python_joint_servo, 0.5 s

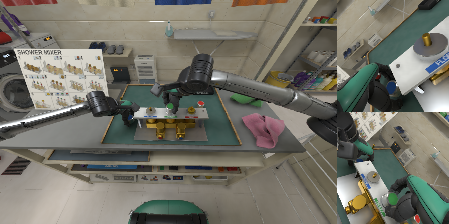R joints 84 38 -75 119 -125 77 -128, 473 -7 128, -1 0 -100, 89 46 -1, 30, tips 14 24 124, 24 69 126, 6 68 125, -10 40 65, -22 39 58. L joints 72 64 -78 122 42 -65 62, 497 191 24, 0 0 -100, -100 6 0, 54, tips 15 -12 124, 24 -81 125, 6 -81 125, -10 -41 64, -22 -39 57. Torso joints 222. Base. Head 1 39. Camera 150 1 452, 68 1 -73, 1 -100 0
right.servo_j([1.474, 0.666, -1.305, 2.073, -2.185, 1.350, -2.239])
right.gripper.move(0.030)
right.move_thumb(0.014, 0.024, 0.124)
right.move_index(0.024, 0.069, 0.126)
right.move_middle(0.006, 0.068, 0.125)
right.move_ring(-0.010, 0.040, 0.065)
right.move_little(-0.022, 0.039, 0.058)
left.servo_j([1.255, 1.117, -1.369, 2.123, 0.724, -1.136, 1.084])
left.gripper.move(0.054)
left.move_thumb(0.015, -0.012, 0.124)
left.move_index(0.024, -0.081, 0.125)
left.move_middle(0.006, -0.081, 0.125)
left.move_ring(-0.010, -0.041, 0.064)
left.move_little(-0.022, -0.039, 0.057)
torso.move(0.222)
base.move(0.000, 0.000, 0.000)
head.move(0.010, 0.674)

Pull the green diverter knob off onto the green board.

right.servo_j([1.523, 0.676, -1.261, 2.082, -2.123, 1.406, -2.232])
right.gripper.move(0.014)
right.move_thumb(0.018, 0.057, 0.112)
right.move_index(0.022, 0.050, 0.119)
right.move_middle(0.006, 0.051, 0.118)
right.move_ring(-0.010, 0.040, 0.059)
right.move_little(-0.020, 0.040, 0.054)
left.servo_j([1.280, 1.125, -1.345, 2.141, 0.766, -1.169, 1.067])
left.gripper.move(0.055)
left.move_ring(-0.010, -0.040, 0.066)
left.move_little(-0.022, -0.039, 0.060)
base.move(0.000, 0.000, 0.001)
